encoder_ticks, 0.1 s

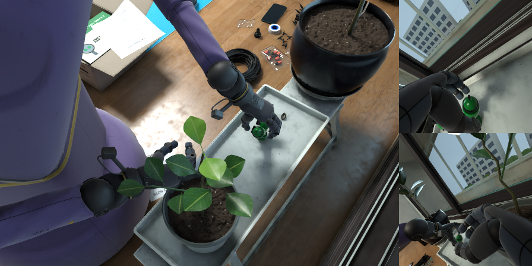R joints -12 19 -19 111 12 11 70, 427 -125 448, 45 85 -26, 89 -46 1, 18, tips 17 23 105, 26 57 106, 7 57 106. L joints 66 5 -82 62 4 -44 59, 634 -16 324, 7 3 -100, -91 41 -5, 49, tips 17 -8 106, 26 -72 107, 7 -72 107. Torso joints 18. Camera 469 -494 1056, 0 55 -83, 100 -8 -5
1908,2265,1827,3310,2186,2173,2846,18,17,23,105,26,57,106,7,57,106,2802,2108,1109,2748,2092,1551,2724,49,17,-8,106,26,-72,107,7,-72,107,18

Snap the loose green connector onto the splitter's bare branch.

1969,2183,1839,3315,2145,2028,2785,13,17,27,105,26,53,105,7,55,106,2806,2114,1109,2760,2104,1549,2715,49,17,-7,106,26,-72,107,7,-72,107,18
